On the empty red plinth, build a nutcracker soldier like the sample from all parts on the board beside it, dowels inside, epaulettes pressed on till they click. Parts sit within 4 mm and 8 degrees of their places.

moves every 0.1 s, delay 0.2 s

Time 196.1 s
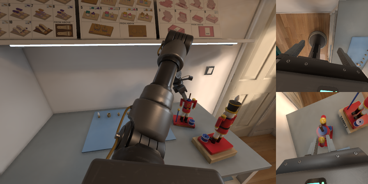C528 R586603417553585501503499400027e536510363 L398537242500600500508500600110e454477191 E415528

R503485500
R502487500
hold
hold
R500500500500500499472
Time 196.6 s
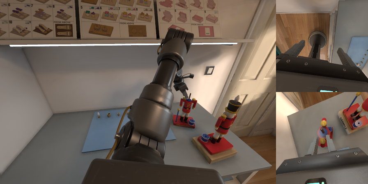C528 R587599417553585501503499400027e536508362 L398537242500600500508500600110e454477191 E415528

hold
hold
hold
hold
hold
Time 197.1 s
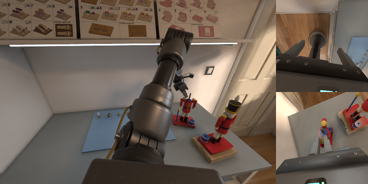C528 R587598417554584501503499400006e536508362 L398537242500600500508500600110e454477191 E415528

hold
R500502500
R500504499
R500506499
R500507499
R500510500
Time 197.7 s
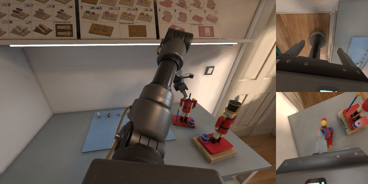C528 R587599417554584501503499400000e536509363 L398537242500600500508500600110e454477191 E415528

R501512500
R501512501
hold
hold
hold
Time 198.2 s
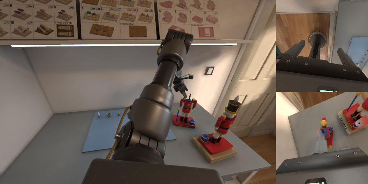C528 R587600417554584502503500400000e537509364 L398538242500600500508500600110e455477192 E415528

R502508501
R502506501
R502504501
R501502500
R501500500
R500498500500500501510
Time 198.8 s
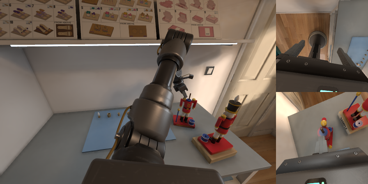C528 R587600417554584502503500400000e536509363 L398538242500600500508500600110e455477191 E415528

R498492500500499501506
R493487501500497501512
R480489503500493501500
R467497506500488502523
R457508510499482503500
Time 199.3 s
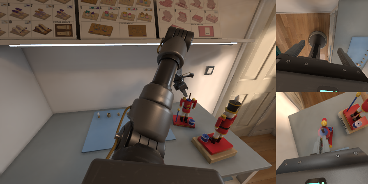C528 R585597417553585502505500400002e535507361 L398537242500600500508500600110e454477191 E415528

R452517513498476504514
R451527514498471505500
R454534514497467506513
R457537513497466506500
R458538512496465505503
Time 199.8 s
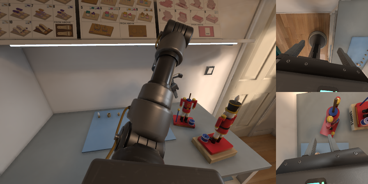C528 R565602422545588517538499408038e533503360 L398537242500600500508500600110e455477191 E415528

R458538513496465505500
R458539514495465505500
R461541515495467504500
R466543514496469503500
R475542511497475502500
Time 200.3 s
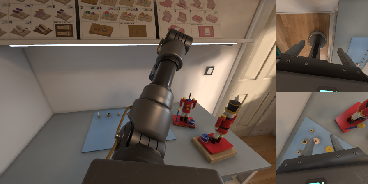C528 R546619428524592530581498441054e535511365 L398537242500600500508500600110e454477191 E415528

R483539507498481502500
R491532503498489501500
R496523501499495500500
R499513500500498500500
R500507499
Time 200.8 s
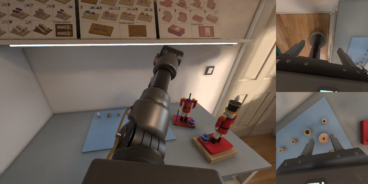C528 R532641434506595530598500483054e533525373 L398537242500600500508500600110e454477191 E415528

hold
hold
hold
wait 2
R502502498
R504505496
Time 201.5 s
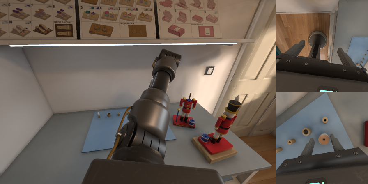C528 R532645434505595531599500484054e533528375 L398537242500600500508500600110e454477191 E415528

R503511496
R501515498
R500516500
R500513501500500500460
R500508500500500500460
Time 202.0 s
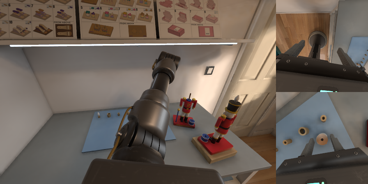C528 R533650433505595530599500484054e533531376 L398537242500600500508500600110e454477191 E415528

R500503499501500500460
R500499499501500500460
R500499499500500500490
R500499500500500500490
R500498500500500500490
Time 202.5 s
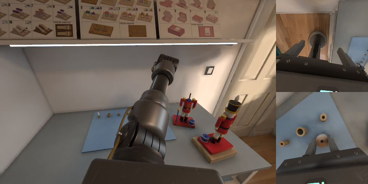C528 R532653433505595531599500484036e532533377 L398537242500600500508500600110e454477191 E415528

R500488500e506492495
R501475499
R505462495500501501500
R512454490500503501500
R523449484500504501500
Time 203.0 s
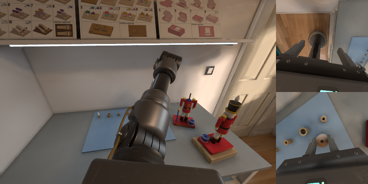C528 R533647432505595531599500484036e534530375 L398538242500600500508500600110e454477190 E415528

R532448480500505501500
R537449481500506501500
R537449483500508501500
R532452482500509501500
R526455480500510501500
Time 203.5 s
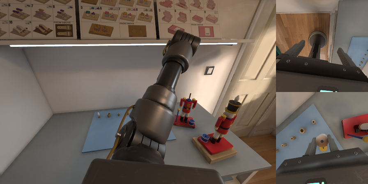C528 R546621425506595531597502476036e541511361 L398538242500600500508500600110e454477191 E415528

R524459478500512500500e485467476
R525461477500513500500e456464489
R531459481499515499500e446470499
R538457487499517499500e458482502
R545458496499518499500e482493501
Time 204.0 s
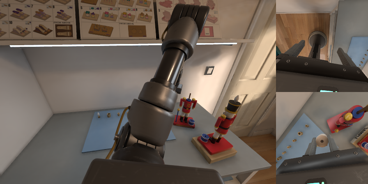C528 R560600414512595530590502457036e536493348 L398537242500600500508500600110e454477191 E415528

R548462503499517499500e502501500
R546470507499514500500e513506500
R539480508500510500500
R524494506500506499500
R511505504
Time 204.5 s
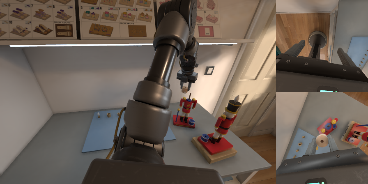C528 R580582413520595524576500435036e528490348 L398537242500600500508500600110e454477191 E415528

R502509502
R500506500
hold
hold
hold
